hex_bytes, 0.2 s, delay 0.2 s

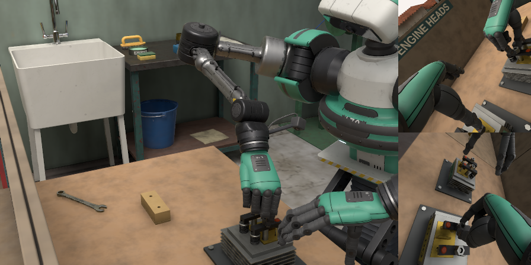R 129 529 822, 0 100 0, 13 0 -99, 3, tips 15 33 124, 16 57 125, 7 44 68, -10 40 60, -21 39 54. L 189 476 652, -35 94 5, 91 35 -22, 96, tips 15 12 123, 21 -106 124, 4 -106 125, -13 -107 122, -28 -104 102. Base. Camera 1441, -1 38 92, 100 2 0

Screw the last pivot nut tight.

7F78028037F07F9CB8FFE8008008008008008008018017EB80180B7F17FB80D7F0800800800800800800000800800800800800800800800800800800800800800800800800800
